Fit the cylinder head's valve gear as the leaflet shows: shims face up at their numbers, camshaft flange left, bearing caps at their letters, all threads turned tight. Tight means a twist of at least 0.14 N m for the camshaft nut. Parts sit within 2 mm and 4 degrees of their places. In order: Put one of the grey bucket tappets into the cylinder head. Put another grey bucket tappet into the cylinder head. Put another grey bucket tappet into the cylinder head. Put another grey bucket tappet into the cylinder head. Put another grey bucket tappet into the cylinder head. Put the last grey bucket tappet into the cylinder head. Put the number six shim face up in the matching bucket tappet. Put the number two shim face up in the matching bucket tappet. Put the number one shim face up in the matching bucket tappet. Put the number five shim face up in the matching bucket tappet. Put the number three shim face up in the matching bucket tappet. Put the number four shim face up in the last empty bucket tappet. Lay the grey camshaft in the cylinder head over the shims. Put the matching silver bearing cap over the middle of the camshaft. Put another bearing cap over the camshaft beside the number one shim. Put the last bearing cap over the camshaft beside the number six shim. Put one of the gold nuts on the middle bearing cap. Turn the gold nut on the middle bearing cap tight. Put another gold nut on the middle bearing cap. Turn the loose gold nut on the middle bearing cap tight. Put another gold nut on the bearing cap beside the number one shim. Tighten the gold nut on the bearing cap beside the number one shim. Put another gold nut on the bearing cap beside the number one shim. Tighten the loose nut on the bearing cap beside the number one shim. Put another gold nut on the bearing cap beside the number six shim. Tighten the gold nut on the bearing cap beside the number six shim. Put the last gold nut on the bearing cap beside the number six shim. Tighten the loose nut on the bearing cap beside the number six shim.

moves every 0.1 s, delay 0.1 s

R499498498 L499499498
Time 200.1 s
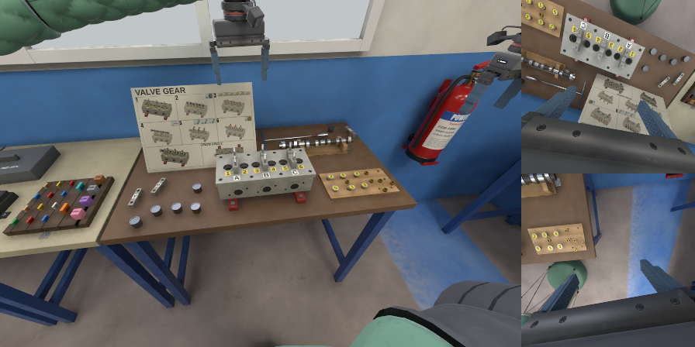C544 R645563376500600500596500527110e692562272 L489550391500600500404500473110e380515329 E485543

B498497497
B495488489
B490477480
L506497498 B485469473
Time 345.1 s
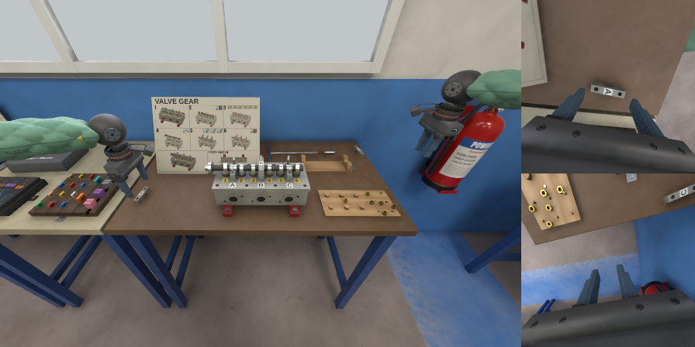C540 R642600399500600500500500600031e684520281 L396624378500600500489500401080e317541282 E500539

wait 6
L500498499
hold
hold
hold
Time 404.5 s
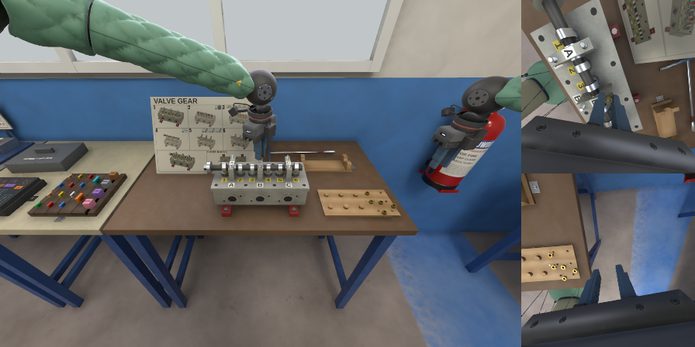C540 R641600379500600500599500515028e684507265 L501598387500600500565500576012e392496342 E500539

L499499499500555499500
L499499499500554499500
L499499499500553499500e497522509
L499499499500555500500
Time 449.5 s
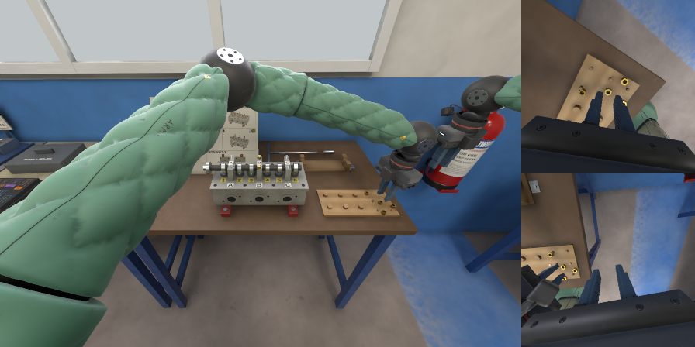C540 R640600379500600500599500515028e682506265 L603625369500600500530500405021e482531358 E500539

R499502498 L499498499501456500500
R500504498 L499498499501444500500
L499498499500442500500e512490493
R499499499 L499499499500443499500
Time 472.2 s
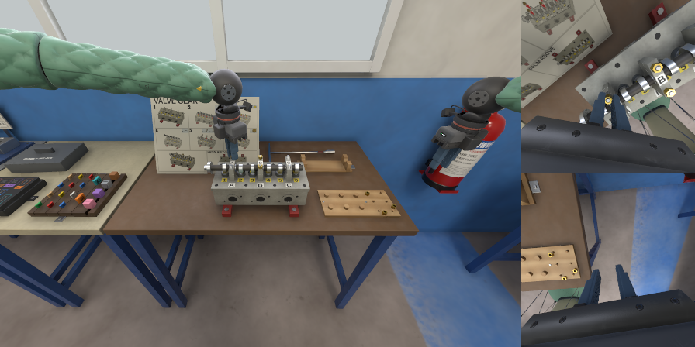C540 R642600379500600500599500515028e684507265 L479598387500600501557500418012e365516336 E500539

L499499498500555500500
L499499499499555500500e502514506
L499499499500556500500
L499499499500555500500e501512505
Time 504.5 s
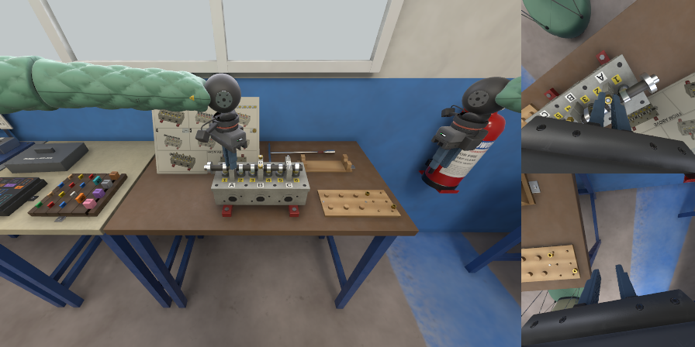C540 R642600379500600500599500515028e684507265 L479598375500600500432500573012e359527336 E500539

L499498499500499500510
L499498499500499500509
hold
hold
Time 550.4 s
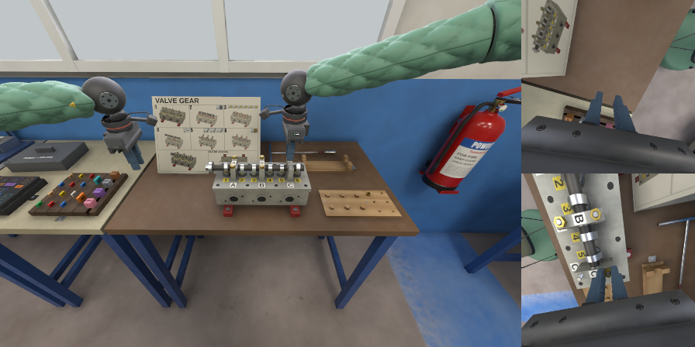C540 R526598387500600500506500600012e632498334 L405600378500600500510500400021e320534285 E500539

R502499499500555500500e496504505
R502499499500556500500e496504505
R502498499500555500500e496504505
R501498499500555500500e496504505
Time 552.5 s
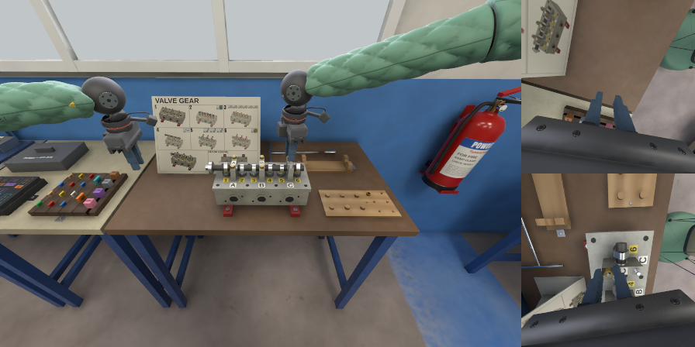C540 R526598387500600500519500402024e632498334 L405601378500600500510500400021e320535285 E500539

R501499499500488500500
R501499499500465500500e501516508
R501499499500448500500
R501499499500444500500e504522509
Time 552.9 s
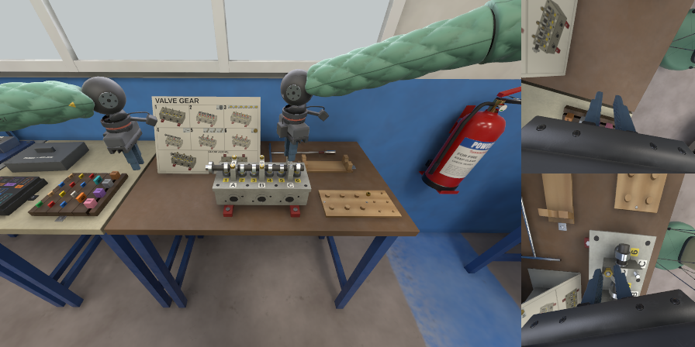C540 R526598387500600500541500409021e633500334 L405601378501600500510500400021e320535285 E500539

R501499499500442500500
R501499499500441500500e503521508
R501499499501441500500e503520507
R501499499501443500500e503520507
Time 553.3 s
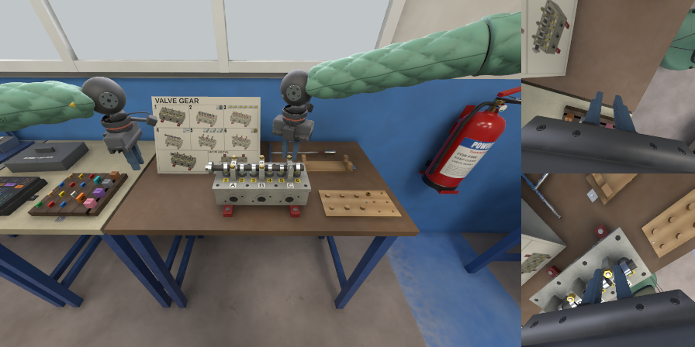C540 R526598387500600500595500469021e636507336 L405601378500600500510500400021e320535285 E500539

R502494498500455500500e499508504
R503485498500476500500e494489499
R508482498500488500500e498483494
R518488496500488500500
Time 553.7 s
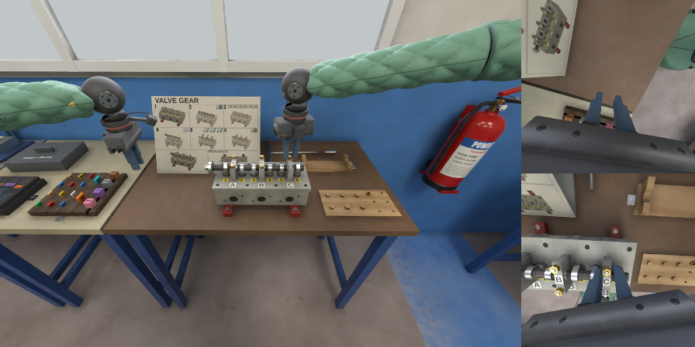C540 R526595387500600500596500529021e637508335 L405600378500600500510500400021e320535284 E500539

R528498496500484500500e515500488
R532505496500482500500e515497486
R532508496500482500500e515501488
R531511495500482500500e516507490
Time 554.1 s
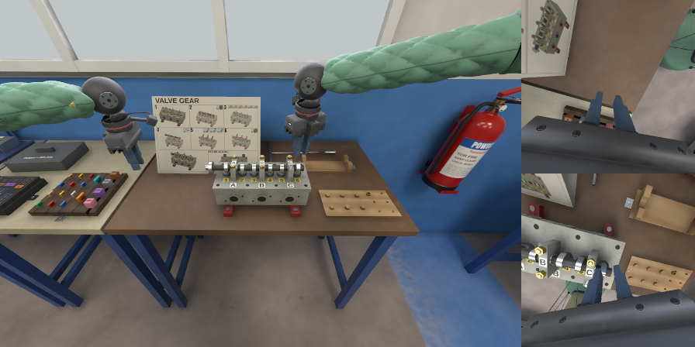C540 R536594386500600500587500549021e644505329 L405600378500600500510500400021e320535285 E500539

R531512496500481500500e513501489
R531512496500481499500e513501488
R531511496500481499500e515508489
R532512495500481500500e514505488
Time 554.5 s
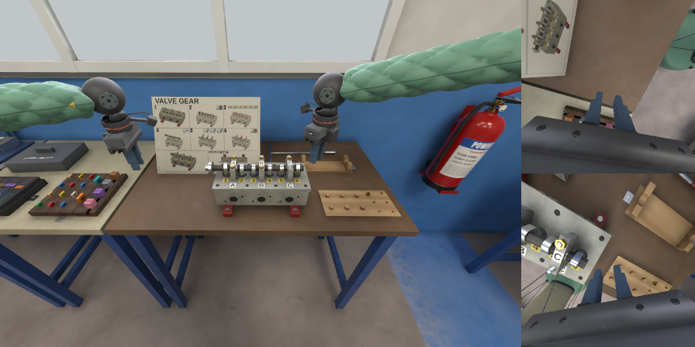C540 R548599385500600500571500571021e651505322 L405601378500600500510500400021e320535285 E500539

R532512495500481500500e513500487
R531511496501482500500
R531513496500481500500e513507489
R532513496500481500500e510500488
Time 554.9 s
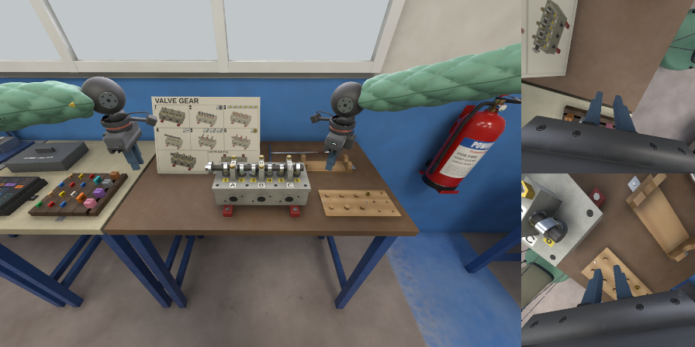C540 R561605383500600500549500587021e659507315 L405600378500600500510500400021e320535285 E500539

R531512495500481499500e510502489
R530512495500481499500e508500490
R531512495500482500500e508500489
R532512496500481500500
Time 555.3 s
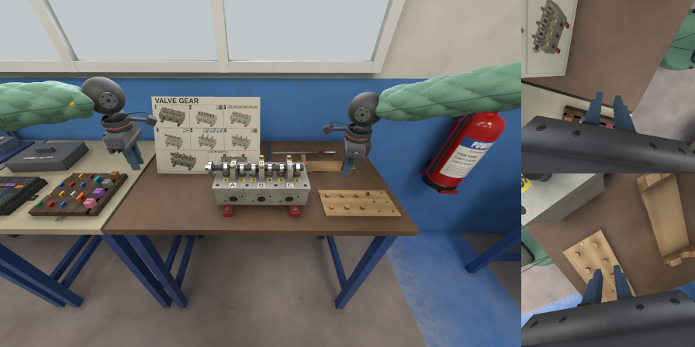C540 R573610382500600500523500597021e665507308 L405600378500600500510500400021e320535285 E500539

R531511496500481500500
R532513496500481500500
R532513495501481500500
R531512495501481499500
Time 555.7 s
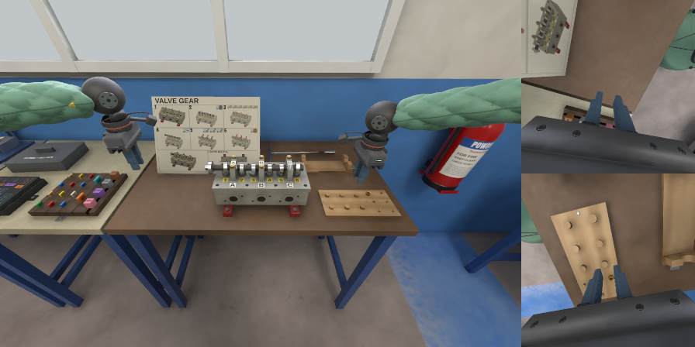C540 R586616381499600500495500600021e672511301 L405600378500600500510500400021e320535285 E500539

R526513495500484499500
R517515497500490500500
R508513499500495500500e496499507
R503507499e491489510
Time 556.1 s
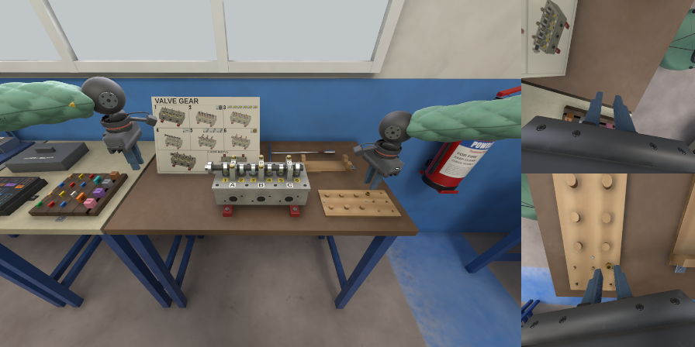C540 R596622380500600500473500596021e677517295 L405600379500600500510500400021e319535285 E500539

Re490489510
hold
hold
hold
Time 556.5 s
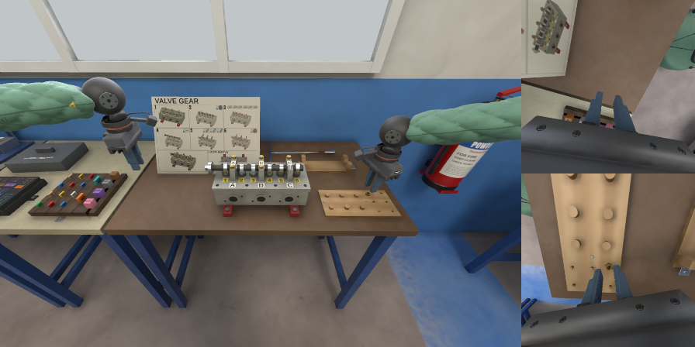C540 R597624380500600500472500596021e675514296 L405601378500600500510500400021e320535285 E500539

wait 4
R500499499
hold
hold
R499507499
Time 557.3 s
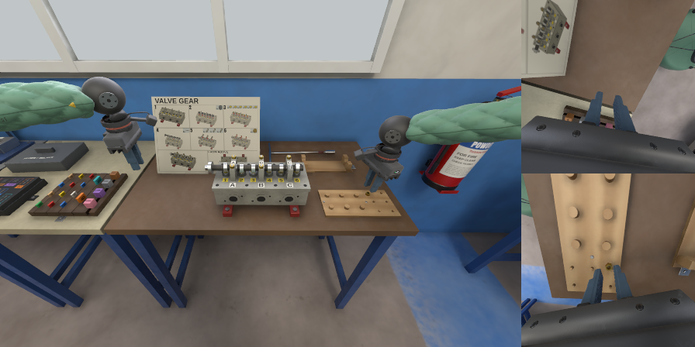C540 R597624380500600500472500596021e675514296 L405600378500600500510500400021e320535285 E500539

R499514499500499500500
R499518499
R500516499
R501509500
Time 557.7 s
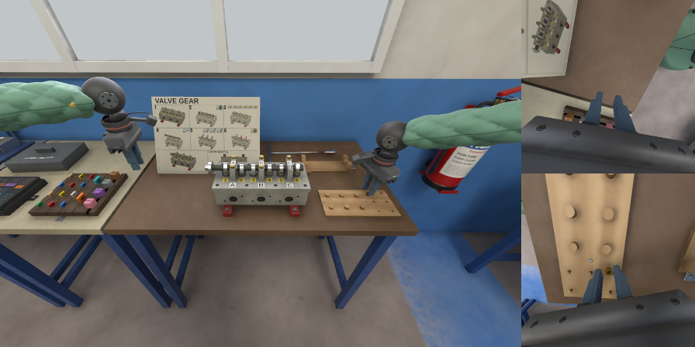C540 R597630380500600500471500596021e674515299 L405600379500600500510500400021e320535285 E500539

R501503499
hold
R500499499500500500479
hold
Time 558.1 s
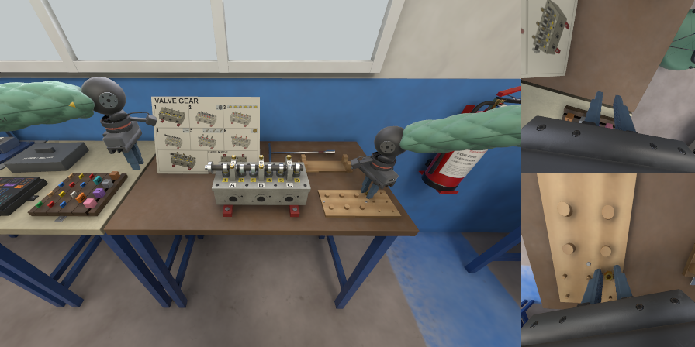C540 R597632380500600500471500596021e674516300 L405600378500600500510500400021e319535285 E500539

R500499499
hold
hold
hold
R499489499500499500500
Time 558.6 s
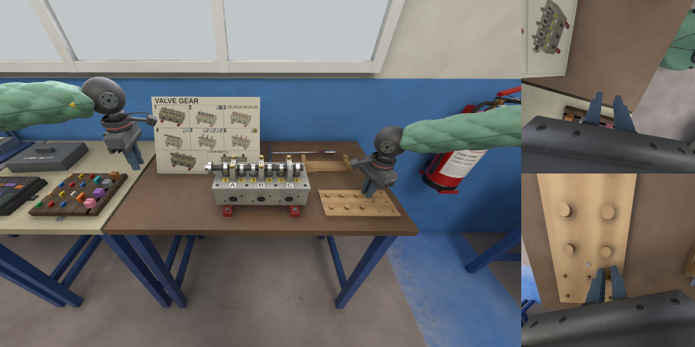C540 R597632380500600500471500596012e674516300 L405600378500600500510500400021e320535285 E500539

R495480499500497500500
R482474497500492500500
R469474496500487500500
R460475496500484500500
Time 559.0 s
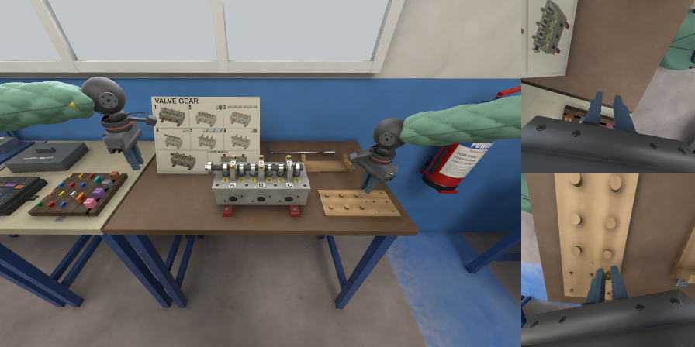C540 R592625379500600500464500593012e673513299 L405600378500600500510500400021e319535285 E500539

R457476496500482500500e478487524
R456476496500481500500e477487524
R456476495500481500500e476487524
R457476495500481501500
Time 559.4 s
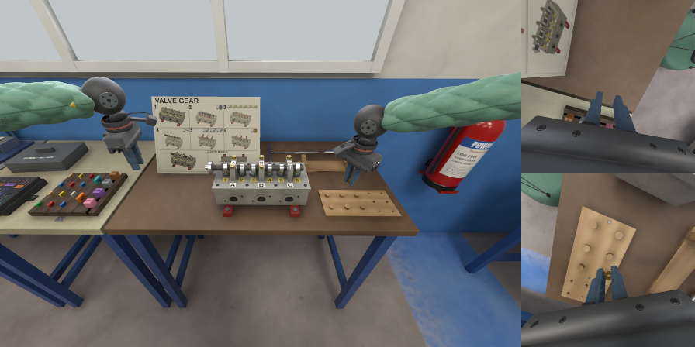C540 R574615378501600500441500581012e665506306 L405600378500600500510500400021e320535285 E500539

R457476495500481501500
R457476496500481500500
R458477496500482500500
R458476495500482501500
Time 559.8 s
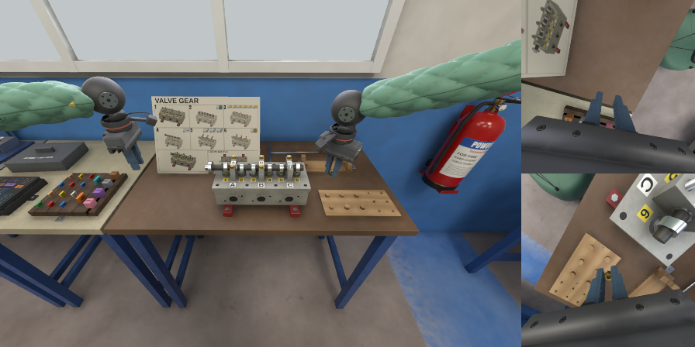C540 R556606376501600500421500562012e655499314 L405600378500600500510500400021e320535285 E500539

R458476495500482501500
R458476495500481500500e472493522
R459477496500482500500
R461478496500483501500
